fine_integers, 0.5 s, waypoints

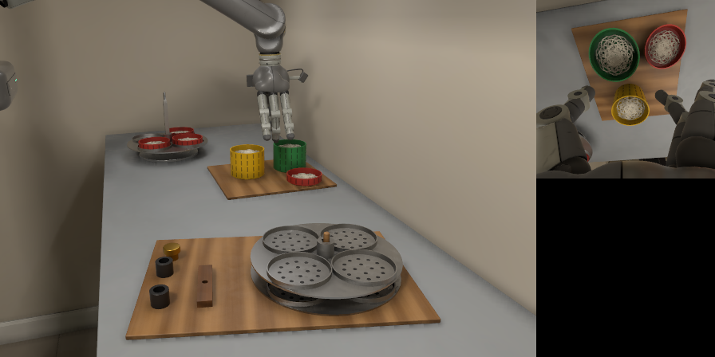R 785 42 135, 3 0 -100, -27 -96 0, 105, tips 0 -65 176, 30 122 159, 0 63 178, -30 125 157. Base. Camera 277 -1125 434, 37 87 -33, 92 -39 -1
78467,4213,13541,31117,-4288,493,10470,0,-6523,17570,3034,12223,15924,0,6278,17820,-3034,12473,15675,0,0,0

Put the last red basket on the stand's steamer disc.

82301,-5323,12039,29742,-9715,786,10569,0,-6560,17559,3034,12501,15649,0,6316,17817,-3034,12399,15758,3,0,-1
